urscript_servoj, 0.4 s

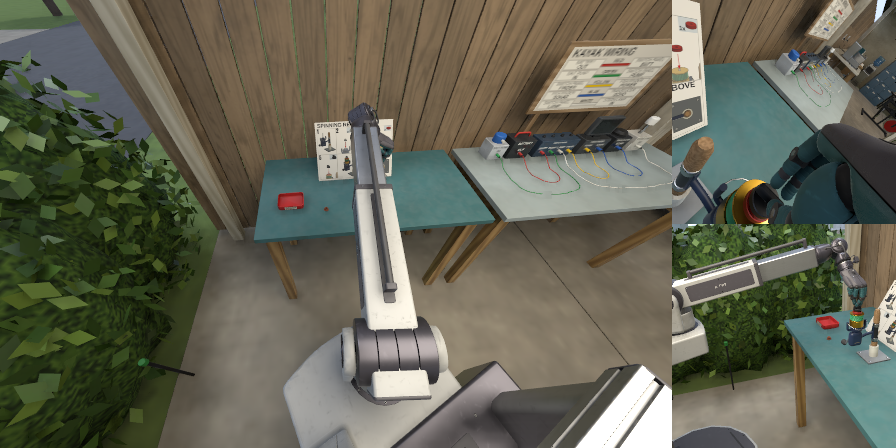R joints 27 100 211 -35 -88 70, 650 -423 273, 0 0 -100, -18 -98 0, 8, tips 15 37 121, 23 60 122, 6 59 123, -8 29 65, -17 31 56. Torso joints 670. Base. Camera 22 133 826, 56 -31 -77, -48 -88 0
servoj([0.4745, 1.7502, 0.211, -0.6135, -1.5364, 1.2281])
rq_move(234)
set_thumb([0.015, 0.037, 0.121])
set_index([0.023, 0.060, 0.122])
set_middle([0.006, 0.059, 0.123])
set_ring([-0.008, 0.029, 0.065])
set_little([-0.017, 0.031, 0.056])
set_torso([0.670])
set_base([0.000, 0.000, 0.0000])

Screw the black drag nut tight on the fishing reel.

servoj([0.4911, 1.7624, 0.162, -0.5746, -1.2680, 0.9636])
rq_move(170)
set_thumb([0.015, 0.026, 0.122])
set_index([0.024, 0.073, 0.123])
set_middle([0.006, 0.070, 0.122])
set_ring([-0.009, 0.030, 0.074])
set_little([-0.017, 0.032, 0.067])
set_base([0.000, 0.000, 0.0002])
